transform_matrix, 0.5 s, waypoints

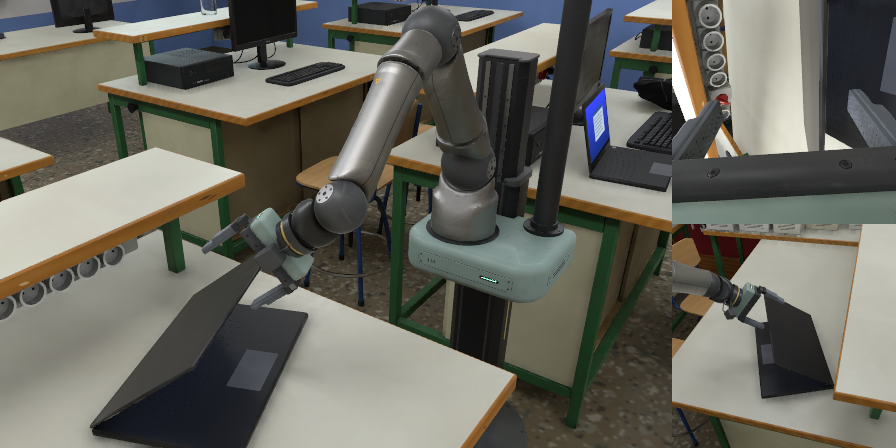R 646 -113 204, 31 -73 -61, -24 56 -79, 110. Camera 1245 540 731, -72 -54 -45, -59 80 -1
matrix: -0.920 -0.242 0.309 0.646 -0.393 0.565 -0.726 -0.113 0.001 -0.789 -0.615 0.204; gripper: 0.110

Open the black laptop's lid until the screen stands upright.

matrix: -0.919 -0.242 0.312 0.598 -0.395 0.564 -0.725 -0.066 0.000 -0.789 -0.614 0.146; gripper: 0.012
